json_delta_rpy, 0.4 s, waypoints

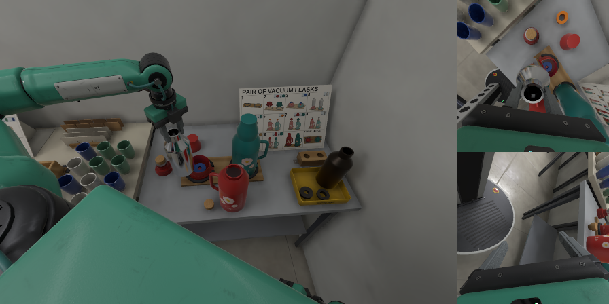R 219 -59 -6, -5 73 -68, 32 65 68, 110. L 438 396 292, -1 0 -100, 96 -28 -1, 44. Base. Head 27 50. Camera 122 37 734, 57 29 -77, 45 -89 0

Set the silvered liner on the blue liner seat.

{"right": {"position": {"x": -0.3, "y": -0.1, "z": 0.1}, "rotation": {"roll": 0.1, "pitch": -0.1, "yaw": 0.0}}, "left": {"position": {"x": 65.2, "y": -20.8, "z": -11.0}, "rotation": {"roll": 0.2, "pitch": -0.4, "yaw": 0.5}, "grip": 0.31}, "base": {"forward": -0.1, "left": 0.0, "turn_left": 0.0}}
